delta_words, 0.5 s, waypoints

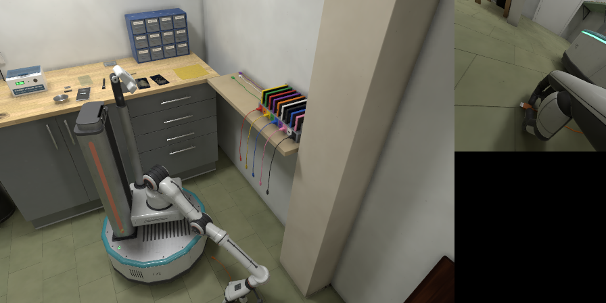R 20 1722 783, -5 99 -14, -100 -5 -1, 0, tips 24 50 155, 26 82 157, 9 62 90, -14 59 81, -31 59 73. Base. Camera 1728, -1 61 79, 100 1 0

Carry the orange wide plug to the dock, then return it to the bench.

R up 27 close 1t501510496i501491496m500502499r500501500l501500500 B500500500
